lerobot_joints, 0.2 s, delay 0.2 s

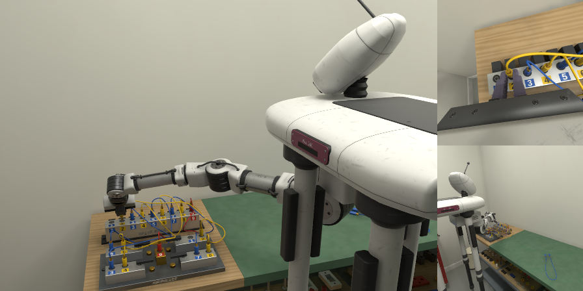R joints -35 92 -107 40 64 -72 83, 797 563 112, 65 -1 -76, 0 -100 1, 13. Torso joints 668. Base. Camera -578 532 774, 92 -25 -29, -27 -96 -2
{"j1.pos": -34.7, "j2.pos": 92.2, "j3.pos": -107.3, "j4.pos": 40.3, "j5.pos": 63.6, "j6.pos": -72.4, "j7.pos": 82.9, "grip.pos": 11, "t1.pos": 667.6, "forward.pos": 0.0, "left.pos": 0.0, "turn_left.pos": 0.0}

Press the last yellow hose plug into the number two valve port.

{"j1.pos": -35.0, "j2.pos": 91.2, "j3.pos": -107.3, "j4.pos": 39.4, "j5.pos": 63.0, "j6.pos": -71.7, "j7.pos": 83.0, "grip.pos": 0, "t1.pos": 667.6, "forward.pos": 0.0, "left.pos": 0.0, "turn_left.pos": 0.0}
